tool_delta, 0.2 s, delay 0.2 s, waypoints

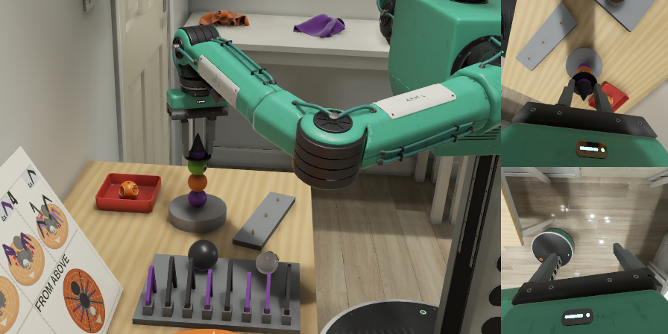R 37 339 1824, 0 100 0, -14 0 99, 110. L -85 532 1182, 0 100 0, -94 0 -33, 38. Base. Camera 1493, 2 43 90, 100 -4 0

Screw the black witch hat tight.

R500500500500500500500 L500501499500500501483 B500500500
